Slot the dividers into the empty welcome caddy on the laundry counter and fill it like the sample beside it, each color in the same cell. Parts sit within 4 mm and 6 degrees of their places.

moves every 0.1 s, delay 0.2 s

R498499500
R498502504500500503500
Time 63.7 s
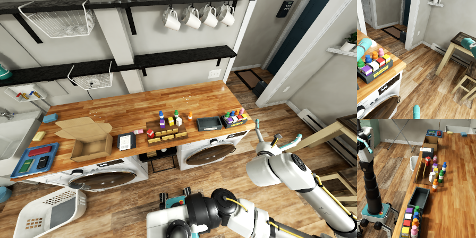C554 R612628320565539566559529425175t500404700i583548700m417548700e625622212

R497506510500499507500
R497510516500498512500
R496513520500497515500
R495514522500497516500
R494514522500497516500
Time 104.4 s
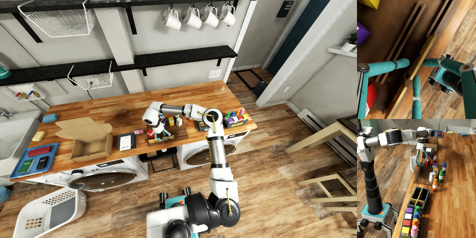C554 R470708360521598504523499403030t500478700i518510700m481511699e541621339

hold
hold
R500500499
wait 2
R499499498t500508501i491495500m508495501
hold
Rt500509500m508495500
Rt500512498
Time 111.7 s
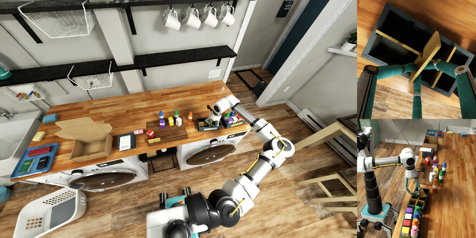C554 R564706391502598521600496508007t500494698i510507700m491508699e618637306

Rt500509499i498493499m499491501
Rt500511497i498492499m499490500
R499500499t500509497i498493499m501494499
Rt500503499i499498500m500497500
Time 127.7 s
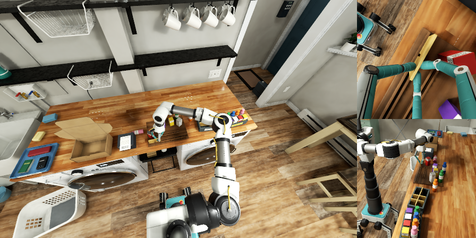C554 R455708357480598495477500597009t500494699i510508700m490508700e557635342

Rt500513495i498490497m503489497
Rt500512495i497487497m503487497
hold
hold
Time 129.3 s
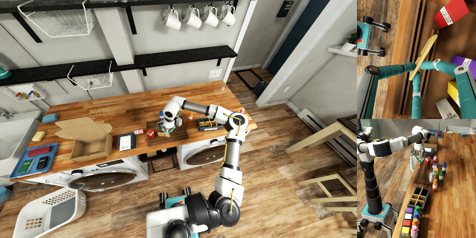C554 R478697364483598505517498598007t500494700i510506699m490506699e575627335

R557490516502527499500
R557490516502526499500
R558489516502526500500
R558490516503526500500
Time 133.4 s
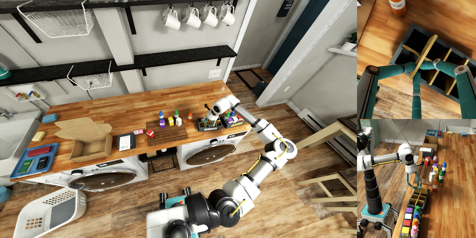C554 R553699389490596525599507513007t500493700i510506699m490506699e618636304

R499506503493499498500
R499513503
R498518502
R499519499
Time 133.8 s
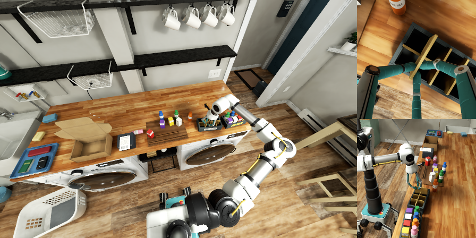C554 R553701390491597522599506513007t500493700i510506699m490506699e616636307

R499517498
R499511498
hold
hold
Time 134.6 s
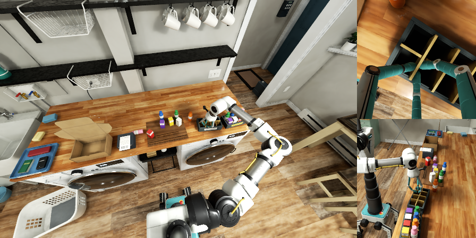C554 R553708390491598519599506513007t500493700i510506699m490506699e616638307

R501499499i501500500m499500500
Rt500499500i502500500m498500500
R501499499i503501499m497501499
R501498499t500498500i503501500m497501500
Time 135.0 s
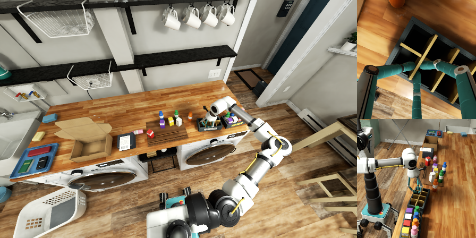C554 R553708390491598519599506513011t500491700i510507699m489507699e616638307

R500493499i504502500m496502500e501497498
R499487499e500495499
R493479499i504502501m495502501e496490502
R484474501500498500500i505501501m498500501
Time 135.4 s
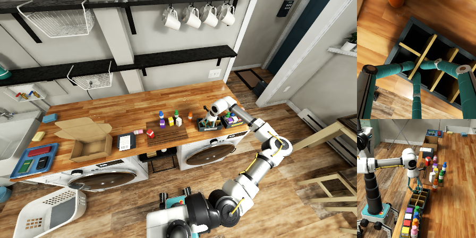C554 R554707390491598519599506513014t500489701i511508699m487508699e616637307

R466475504500496499500t500498499i501500500m502499500
R450480506500495498500t500497499i498498500m504498500
R436484508500494498500i496498500
R430488508499493498500t500499500i497498500
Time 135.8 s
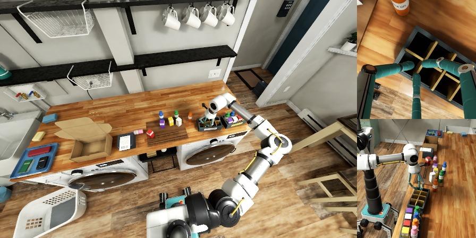C554 R546700391491598519599506516018t500487700i515509699m487508700e611633311

R427489509500493498500
R427490509500493498500t500501500e450486534
R426490509500493499500e447485532
R426490509500493499500e445488530
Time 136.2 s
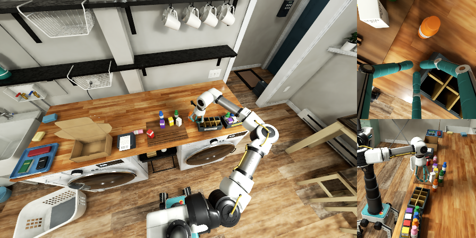C554 R526697394493598518597503523015t500486700i512507699m489507700e598628323

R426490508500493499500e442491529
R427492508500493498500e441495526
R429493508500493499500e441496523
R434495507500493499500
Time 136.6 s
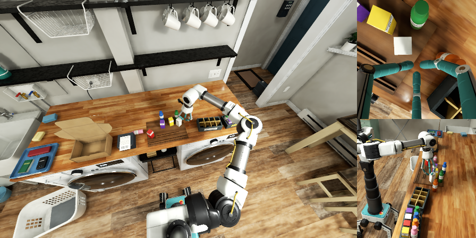C554 R501694397493598516595502531014t500487700i512507699m489507700e580625332

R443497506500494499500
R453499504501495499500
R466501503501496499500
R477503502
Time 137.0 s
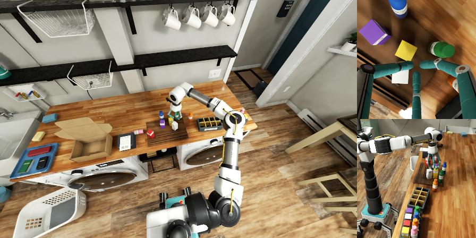C554 R485693400493599516593500537014t500487700i512507699m489507700e564624337

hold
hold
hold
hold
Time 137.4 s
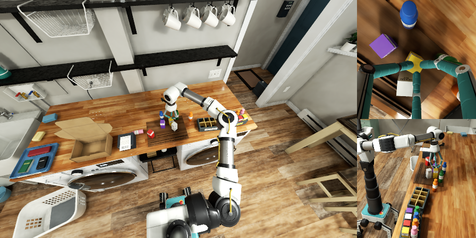C554 R481694400493599516592500538014t500487700i512507699m489507700e559624338

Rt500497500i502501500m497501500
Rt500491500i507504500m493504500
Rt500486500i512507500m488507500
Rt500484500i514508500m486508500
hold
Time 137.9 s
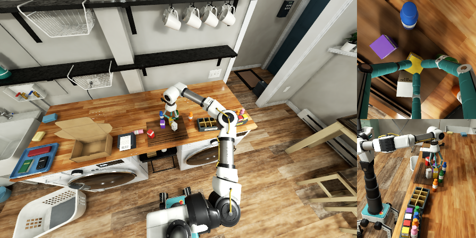C554 R481694400493598516592500538036t500475700i521512699m480512700e559624338

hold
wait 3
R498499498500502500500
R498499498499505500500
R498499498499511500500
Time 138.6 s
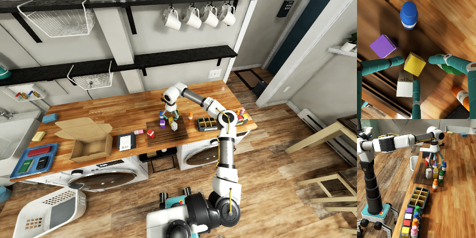C554 R481694400493598516592500538052t500467700i528516699m472516700e559624338

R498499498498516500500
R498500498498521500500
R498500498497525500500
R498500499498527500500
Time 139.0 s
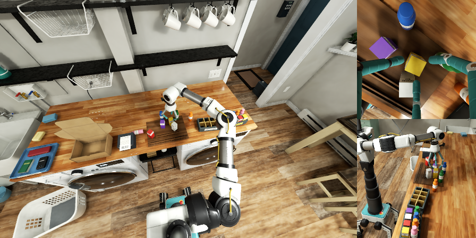C554 R480694400495599515596501528052t500467700i528516699m472516700e557624339

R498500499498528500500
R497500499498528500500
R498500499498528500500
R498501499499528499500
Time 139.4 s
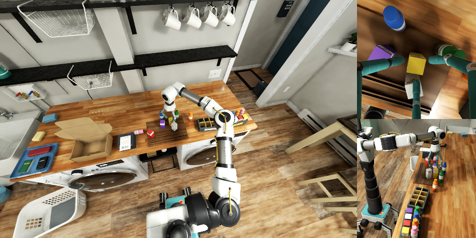C554 R480695400499599514600501500052t500467700i528516699m472516700e554623339

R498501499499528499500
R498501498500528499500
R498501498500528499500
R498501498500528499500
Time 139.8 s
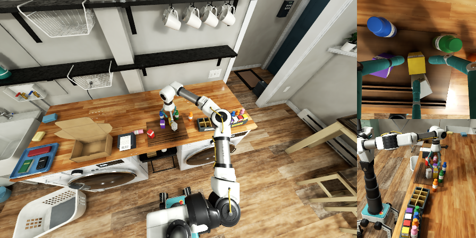C554 R480695400503599512596501471052t500467700i528516699m472516700e550623339

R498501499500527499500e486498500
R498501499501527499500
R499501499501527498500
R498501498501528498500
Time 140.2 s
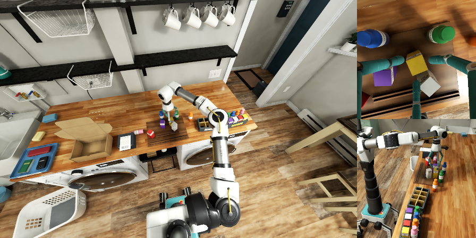C554 R480696400507599510583500445052t500467700i528516699m472516700e546622339

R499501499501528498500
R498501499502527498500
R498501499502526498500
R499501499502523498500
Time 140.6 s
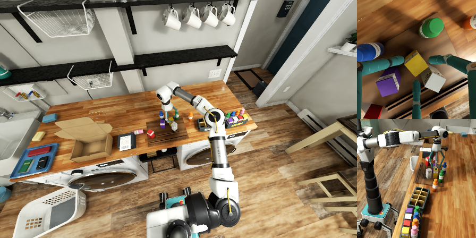C554 R480697400511599508564499423052t500467700i528516699m472516700e542622339

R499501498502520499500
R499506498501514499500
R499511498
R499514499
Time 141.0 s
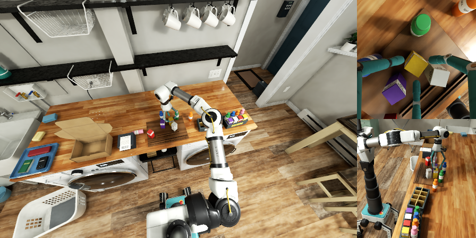C554 R481697400515599507544500410052t500467700i528516699m472516700e539622339

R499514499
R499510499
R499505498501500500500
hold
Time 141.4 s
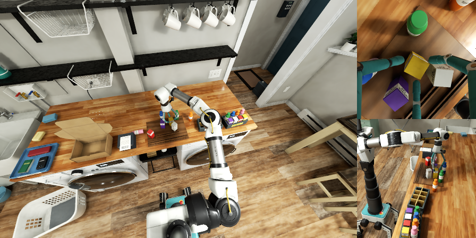C554 R480702400516599506539499408052t500467700i528516699m472516700e539624340

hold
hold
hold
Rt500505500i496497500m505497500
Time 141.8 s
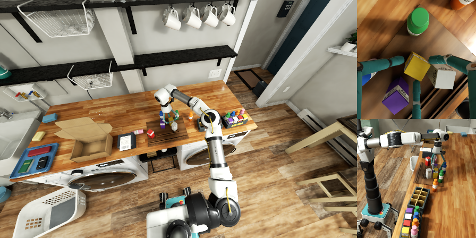C554 R480703400515599507539500408052t500467700i528516699m472516700e539625340

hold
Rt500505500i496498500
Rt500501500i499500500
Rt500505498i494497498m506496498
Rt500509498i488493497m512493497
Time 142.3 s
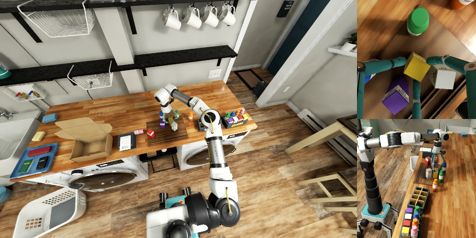C554 R480703400515599507539500408043t500473700i525514700m476514700e539625340

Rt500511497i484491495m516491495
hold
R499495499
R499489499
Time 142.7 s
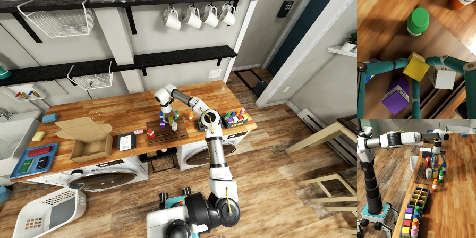C554 R480703400515599507539500408036t500477698i523512699m478511699e539625340

R499477499500501500500
R499463498500502500500
R499448498500503500500
R499436498499503500500
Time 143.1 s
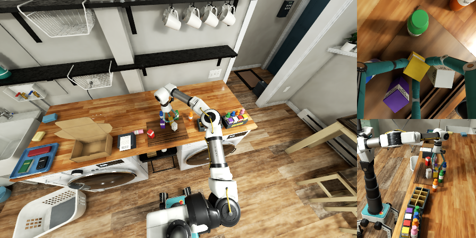C554 R480699400516599507539500408036t500477698i522512699m478511699e539623339

R499427498499504500500
R500424498499504500500
R507425498500505500500
R519431496500505500500
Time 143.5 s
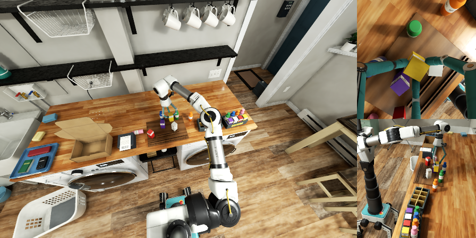C554 R480681400515599505535500406036t500477698i522512699m478511699e535615336

R537446496500506501500i485494496m515494495
R554468495499506501500e542482493
R566491494499506501500
R572508494499505500500
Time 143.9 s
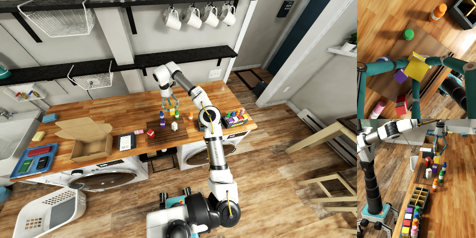C554 R487661400515599504530500405036t500477698i522512699m478511699e539608333

R573517494499505500500
R572520493499504500500
R572521493499504500500
R571521493499504500500
